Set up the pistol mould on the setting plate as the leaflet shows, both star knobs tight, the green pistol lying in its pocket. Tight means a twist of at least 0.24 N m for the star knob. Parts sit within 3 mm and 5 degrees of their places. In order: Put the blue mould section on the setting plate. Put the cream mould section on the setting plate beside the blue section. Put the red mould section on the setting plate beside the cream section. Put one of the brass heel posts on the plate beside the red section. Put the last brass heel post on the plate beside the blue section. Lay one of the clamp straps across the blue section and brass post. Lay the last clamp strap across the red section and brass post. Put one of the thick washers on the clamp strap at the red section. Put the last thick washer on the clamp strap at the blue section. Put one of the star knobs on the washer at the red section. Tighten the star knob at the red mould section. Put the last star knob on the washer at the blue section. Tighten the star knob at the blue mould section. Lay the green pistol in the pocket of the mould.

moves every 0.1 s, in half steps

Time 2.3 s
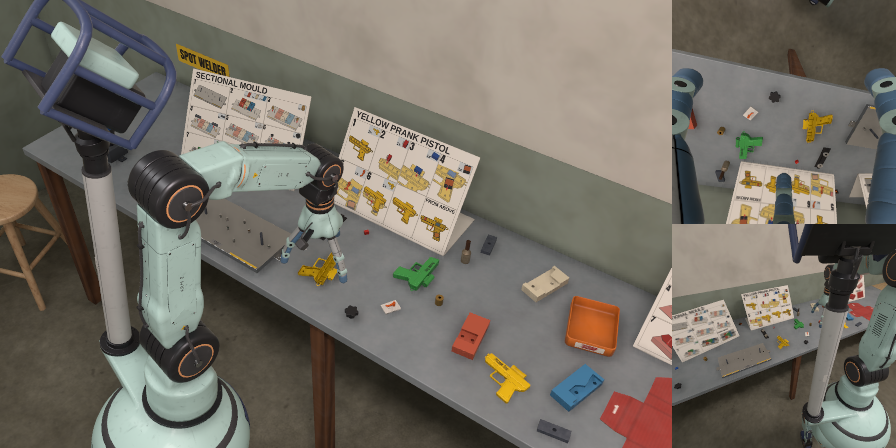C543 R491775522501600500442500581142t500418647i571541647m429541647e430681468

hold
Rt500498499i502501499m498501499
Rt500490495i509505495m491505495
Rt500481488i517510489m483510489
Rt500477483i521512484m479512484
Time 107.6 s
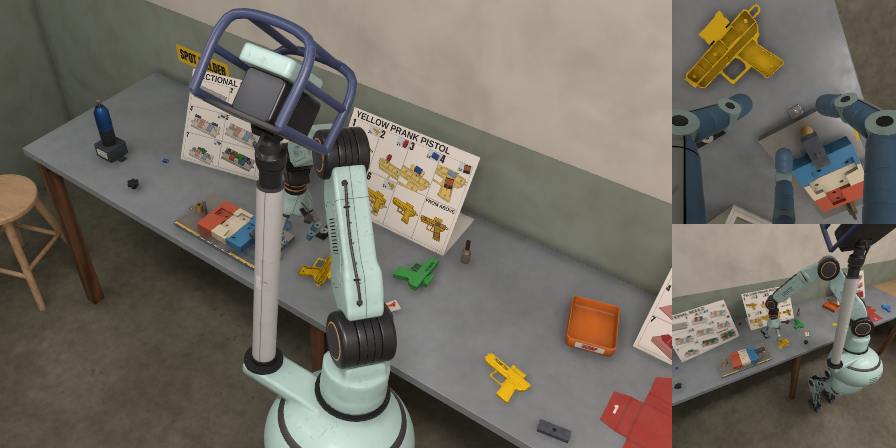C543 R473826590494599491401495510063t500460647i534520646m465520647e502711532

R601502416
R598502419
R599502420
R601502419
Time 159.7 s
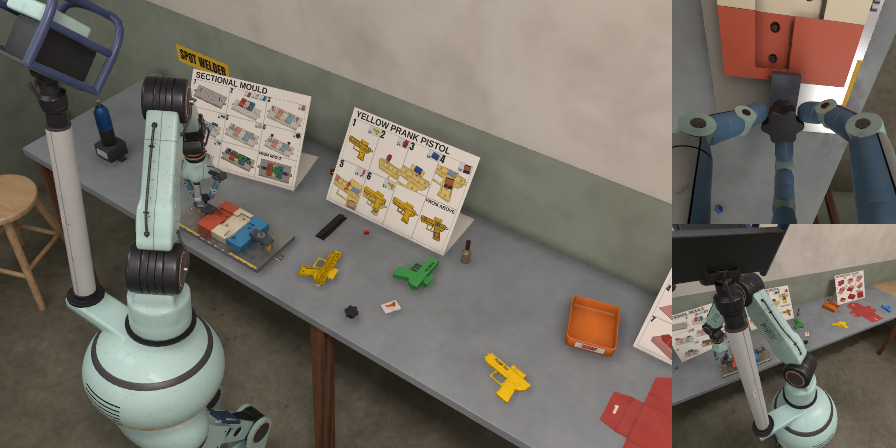C543 R400836643500600499408500461030t500475646i520511646m481511646e404712582

R500504497499610499500
R501502496499608499500t500511496i487493495m513492494
R501502496500608497500
R501502496500608497500
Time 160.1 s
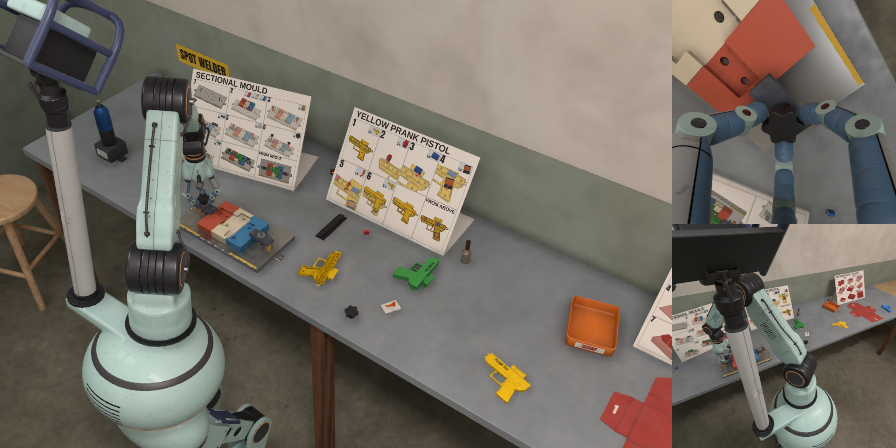C543 R400836643501600499408501540030t500475646i520511646m481511647e404712582

R498502496499610499500
R498504496500610500500
R500504494500610500500
R498502496499608499500
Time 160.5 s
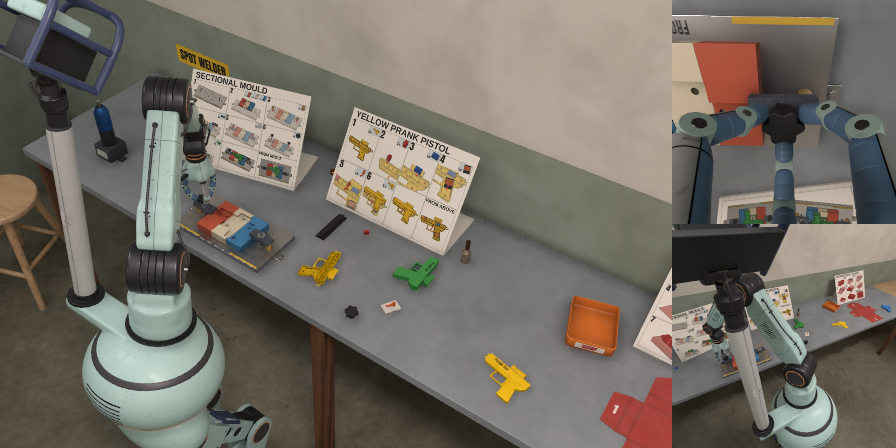C543 R401836643501600499468501595030t500476646i519512646m480512647e405712582

R498502496499606499500
R497504494499608499500i488491494m514491493
R497504494499608499500
R496502496500610497500
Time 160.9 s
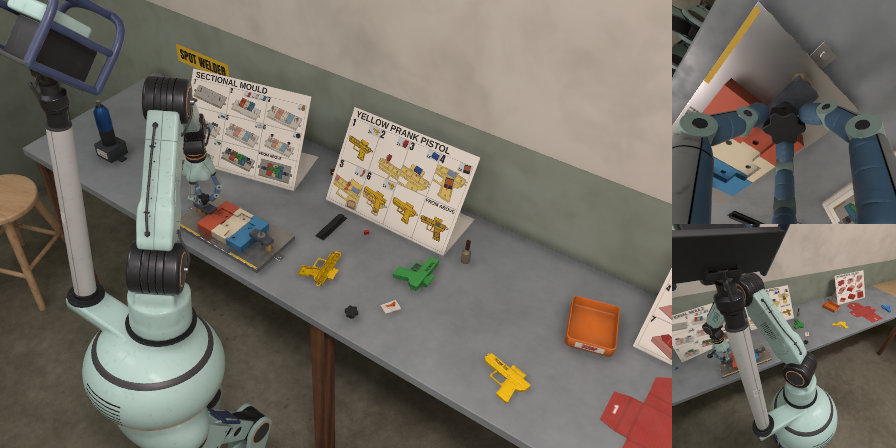C543 R401836643501600499548501588031t500476646i520512646m481512647e405713582

R497502497501608499500
R497502497501610499500
R497502497500608500500
R496504499500610500500
